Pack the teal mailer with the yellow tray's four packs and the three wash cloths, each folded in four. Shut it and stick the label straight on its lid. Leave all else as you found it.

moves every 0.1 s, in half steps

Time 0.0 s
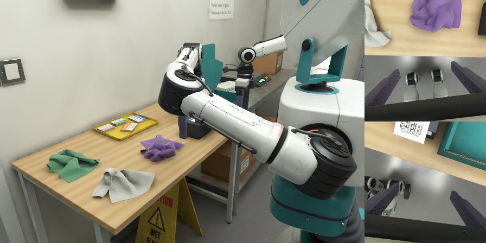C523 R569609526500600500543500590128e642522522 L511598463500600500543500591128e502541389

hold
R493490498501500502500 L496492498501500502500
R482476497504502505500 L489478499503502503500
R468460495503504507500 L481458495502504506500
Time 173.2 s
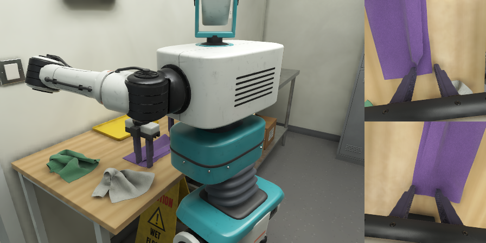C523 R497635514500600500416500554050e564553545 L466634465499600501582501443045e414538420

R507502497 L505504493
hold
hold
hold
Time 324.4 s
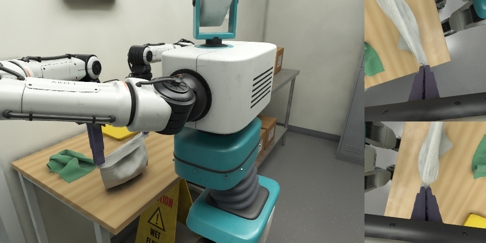C523 R470598461500600500410500544002e504538528 L444597411500600500571500430002e428526338

R523448512500508500500 L513450516500490500500e499470518
R528450519500508500500 L518450522500488500500
R530456525500508500500 L521454529500490500500
R534462529499506498500 L523460535500492500500
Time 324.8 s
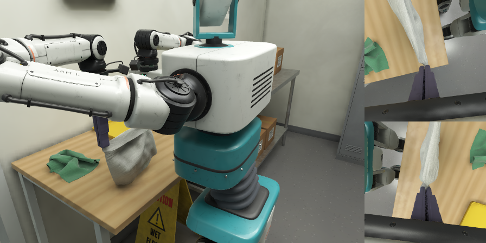C523 R476587465499600500413499549002e509532532 L448586416500600500576500435002e427519344

R535466534500504497500 L528468539499494498500
R537472537502504499500e544474529 L531472542500496500500
R537474540500504500500e555464530 L531474542500496500500
R538476541500504500500e557474529 L534476542
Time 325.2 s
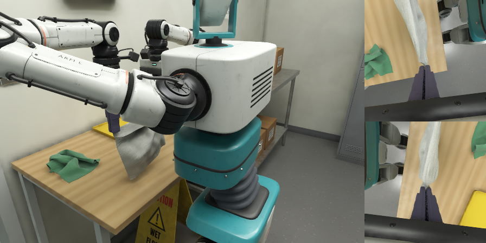C523 R484580473500600500414500552002e519527538 L454580425500600499579500438002e426512356

R538476541e553488527 L534478542502498499500
R537478540502504499500 L532478543502496499500
R537478540 L531476542
R537476540499502498500 L531476542500498500500e514470550
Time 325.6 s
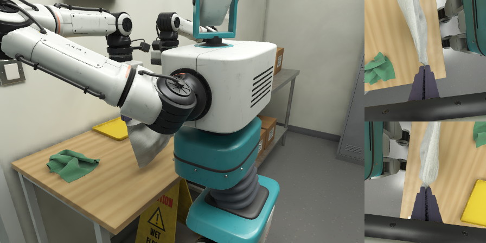C523 R492575482499600500416499554002e531525544 L462574434500600500580500440002e428506368

R538476541499504498500e562492520 L531478542500496500500
R540476540e569480516 L532478543
R540476540502504499500e567484513 L532476543502498499500
R537478540 L533478541502496499500
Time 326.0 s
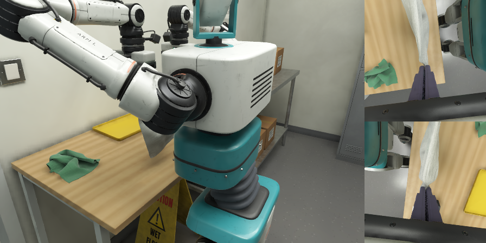C523 R501569491500600500417500556002e546523548 L469569444500600499581499442002e432500379

R528482532 L525482534
R520488522500502500500 L516488523500498500500
R510494512 L509494511
R503498503
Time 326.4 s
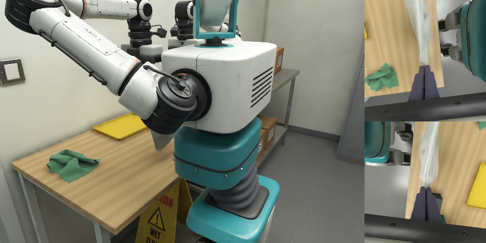C523 R506567496500600500418500557002e553524549 L473566449500600500582499443002e434497385

hold
hold
hold
hold
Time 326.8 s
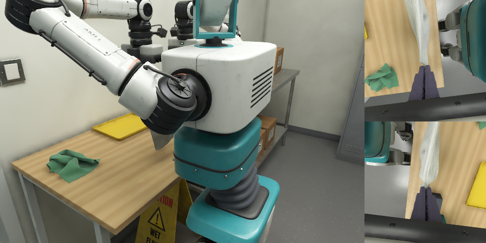C523 R506566496500600500418500557002e553524549 L473566449500600500582500443002e434497385

hold
hold
hold
hold
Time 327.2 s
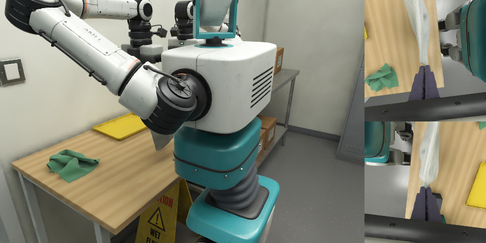C523 R506566496500600500418500557002e553524549 L473566449500600500582500443002e434497385

hold
hold
hold
hold
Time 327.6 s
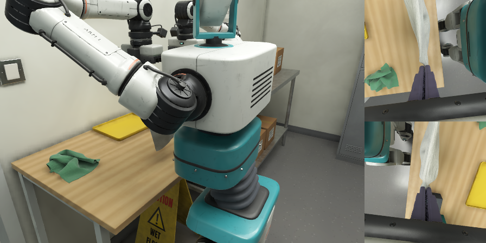C523 R506566496500600500418500557002e553524549 L473566449500600500582500443002e434497385

hold
hold
hold
hold
hold
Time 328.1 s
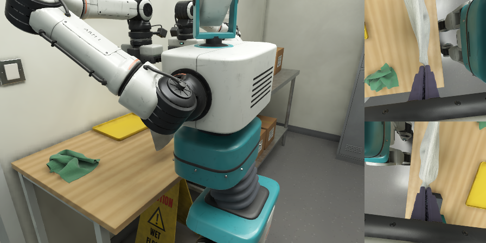C523 R506566496500600500418500557002e553524549 L473566449500600500582500443002e434497385

hold
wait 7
R501500502 L499500498
R503500503 L499500496
R503500503 L498500494
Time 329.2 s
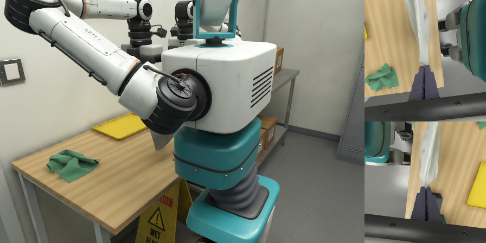C523 R506566496500600500418500557002e554524549 L473566449500600500582500443002e434497385

R503500503 L496500495
hold
hold
R501500502
